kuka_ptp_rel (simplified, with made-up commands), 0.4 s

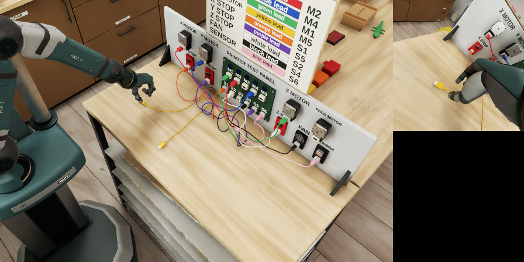R joints -90 20 122 1 -3, 46 512 55, 3 0 -100, -5 100 0, 16, tips 15 25 124, 15 68 125, 7 44 75. Torso joints 612. Base. Camera 845 21 1009, -45 42 -78, 69 72 -1

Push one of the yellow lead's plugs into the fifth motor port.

PTP_REL {A1 -0.82, A2 1.08, A3 0.17, A4 -1.25, A5 -1.69}
GRIP(15.2)
